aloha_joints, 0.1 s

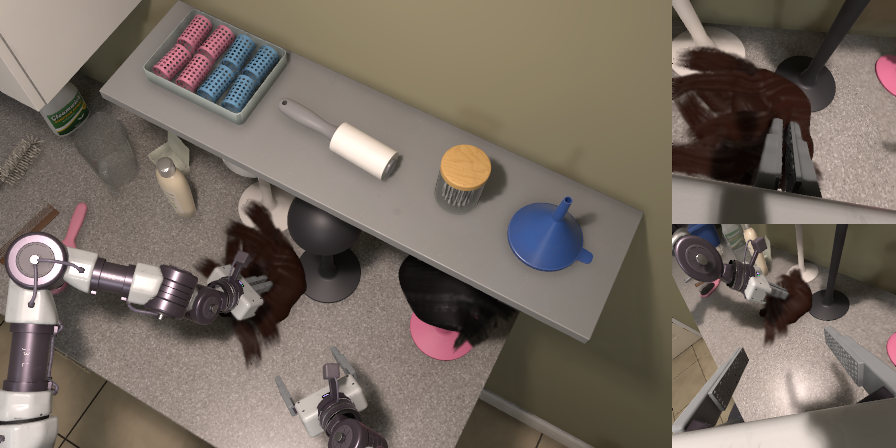R joints 128 58 -109 134 -37 4 117, 474 -92 222, 41 67 -62, 85 -53 0, 104. L joints 112 32 -116 114 -49 -26 149, 617 102 87, 64 -21 -74, -31 -95 0, 7. Torso joints 696. Camera 242 -297 1473, 37 22 -90, 50 -87 -1
[1.962, 0.555, -2.024, 1.994, -0.856, -0.455, 2.601, 0.07, 2.239, 1.016, -1.910, 2.335, -0.640, 0.063, 2.047, 1.00, 0.696]

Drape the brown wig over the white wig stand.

[2.028, 0.641, -2.017, 2.109, -0.895, -0.390, 2.588, 0.06, 2.239, 1.016, -1.910, 2.335, -0.640, 0.062, 2.047, 1.00, 0.696]
